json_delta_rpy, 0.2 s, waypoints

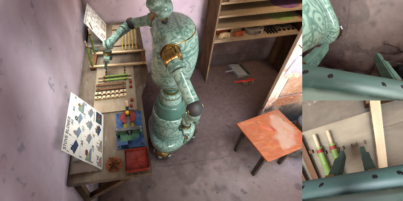R 502 -258 888, 26 -3 -96, -8 -100 1, 36. L -22 361 636, 6 -4 -100, 8 100 -4, 110. Base. Camera 290 1253 2020, -7 -68 -73, -99 14 -4

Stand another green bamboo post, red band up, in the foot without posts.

{"right": {"position": {"x": -31.4, "y": 21.6, "z": 2.3}, "rotation": {"roll": 1.2, "pitch": 17.2, "yaw": 0.3}}, "base": {"forward": 0.2, "left": 0.5, "turn_left": 0.0}}
